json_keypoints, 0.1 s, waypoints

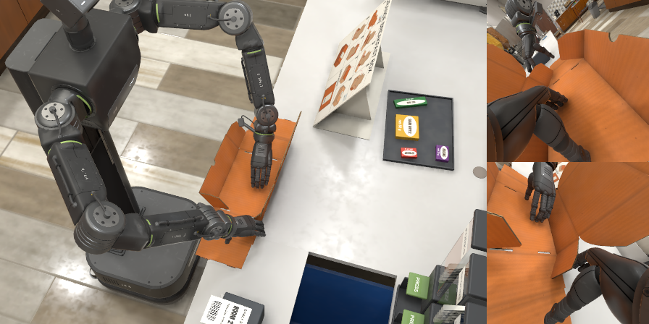R 533 -198 934, 1 1 -100, 72 69 1, 81, tips 13 -11 103, 17 89 104, 3 90 105, -11 90 102, -24 88 86. L 504 37 903, 1 -3 -100, -13 99 -3, 81, tips 12 10 102, 18 -89 104, 3 -90 105, -11 -90 102, -24 -88 86. Base. Camera 789 -849 2323, -20 53 -83, 95 30 -3
{"right": {"points": [532.1, -198.7, 1053.7, 496.5, -232.7, 933.3, 569.3, -163.3, 934.1], "thumb": [13.0, -10.7, 103.2], "index": [16.8, 89.0, 104.2], "middle": [3.1, 89.6, 105.2], "ring": [-10.7, 90.3, 102.4], "little": [-23.7, 88.1, 85.6]}, "left": {"points": [503.0, 40.4, 1022.8, 497.4, 86.5, 901.3, 510.6, -13.2, 904.5], "thumb": [12.4, 9.8, 102.3], "index": [17.7, -89.3, 104.2], "middle": [3.2, -89.7, 105.3], "ring": [-10.7, -89.8, 102.4], "little": [-23.7, -87.9, 85.7]}, "base": [0.0, 0.0, 0.000]}

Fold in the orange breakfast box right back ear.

{"right": {"points": [512.6, -158.9, 1057.0, 477.1, -192.7, 936.5, 549.4, -122.8, 937.5], "thumb": [12.5, -10.2, 102.7], "index": [18.8, 88.5, 104.0], "middle": [3.8, 90.4, 105.3], "ring": [-10.8, 90.3, 102.4], "little": [-23.7, 88.5, 85.1]}, "left": {"points": [502.8, 40.5, 1015.9, 496.2, 82.9, 894.7, 509.4, -8.3, 897.2], "thumb": [13.4, 6.8, 102.7], "index": [17.7, -89.0, 104.3], "middle": [3.5, -83.1, 106.4], "ring": [-10.7, -90.0, 102.3]}, "base": [0.3, 0.0, 0.000]}
